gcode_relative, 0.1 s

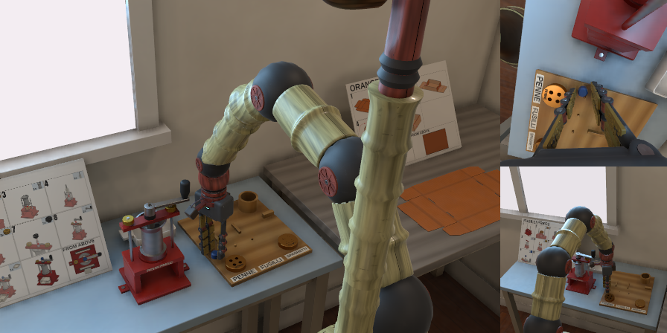R 649 -141 40, -1 0 -100, 99 17 -1, 32. Camera -304 641 1118, 61 -57 -55, -67 -74 3

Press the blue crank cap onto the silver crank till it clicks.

G91 G1 X-0.2 Y-0.5 Z-0.2
